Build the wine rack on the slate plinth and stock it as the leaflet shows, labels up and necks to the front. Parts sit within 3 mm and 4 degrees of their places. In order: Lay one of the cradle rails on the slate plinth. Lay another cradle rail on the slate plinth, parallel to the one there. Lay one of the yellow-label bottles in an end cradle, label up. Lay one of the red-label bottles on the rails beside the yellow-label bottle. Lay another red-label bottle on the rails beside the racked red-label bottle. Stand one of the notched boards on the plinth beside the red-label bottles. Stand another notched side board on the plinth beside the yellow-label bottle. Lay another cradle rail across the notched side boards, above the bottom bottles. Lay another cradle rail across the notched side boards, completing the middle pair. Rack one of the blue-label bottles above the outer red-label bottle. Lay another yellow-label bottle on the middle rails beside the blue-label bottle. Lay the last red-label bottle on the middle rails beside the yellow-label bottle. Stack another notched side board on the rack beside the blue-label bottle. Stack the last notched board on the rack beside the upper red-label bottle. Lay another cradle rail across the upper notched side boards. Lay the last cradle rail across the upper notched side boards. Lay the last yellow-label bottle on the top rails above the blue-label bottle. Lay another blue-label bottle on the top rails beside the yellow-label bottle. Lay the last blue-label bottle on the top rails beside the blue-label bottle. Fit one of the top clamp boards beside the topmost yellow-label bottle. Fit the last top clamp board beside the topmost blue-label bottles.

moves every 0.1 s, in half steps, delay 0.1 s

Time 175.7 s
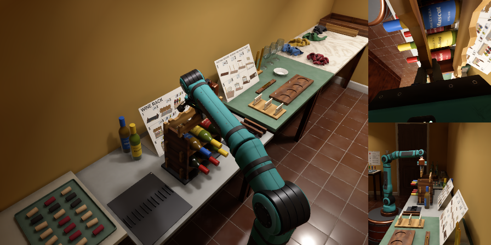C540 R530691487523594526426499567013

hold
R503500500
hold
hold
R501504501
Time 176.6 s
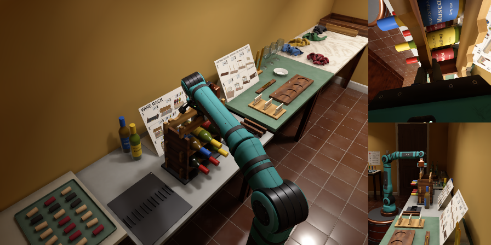C540 R532695489524594525428500570013

R501538496
R500538497
R500538497
R500528497
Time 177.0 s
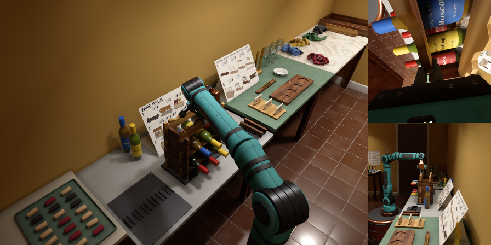C540 R532700489524594525428500569014

hold
R500504497
hold
hold
R500496497
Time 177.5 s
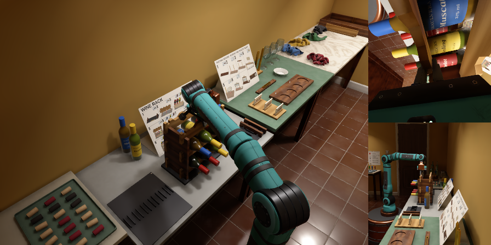C540 R532703489524594525428500569014

hold
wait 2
R500498497500500500512
hold
hold
